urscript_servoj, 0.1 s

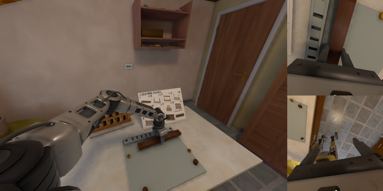R joints 123 58 -87 120 -59 107 -113, 320 -220 411, 0 0 -100, 0 -100 0, 110. L joints 83 39 -114 70 -86 51 3, 549 262 46, 15 -8 -98, -49 -87 0, 37. Torso joints 477. Base. Head 39 25. Camera 112 58 584, 70 57 -42, 63 -78 0
servoj([2.1399, 1.0113, -1.5229, 2.0861, -1.0280, 1.8647, -1.9765]) # right
rq_move(0) # right
servoj([1.4413, 0.6733, -1.9978, 1.2200, -1.5010, 0.8840, 0.0454]) # left
rq_move(168) # left
set_torso([0.477])
set_base([0.000, 0.000, 0.0000])
set_head([0.6807, 0.4349])

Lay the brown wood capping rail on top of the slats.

servoj([2.1406, 1.0108, -1.5226, 2.0872, -1.0274, 1.8645, -1.9750]) # right
servoj([1.5225, 0.7415, -1.9847, 1.3065, -1.4953, 0.9552, 0.0493]) # left
rq_move(191) # left
set_base([0.000, 0.000, -0.0002])
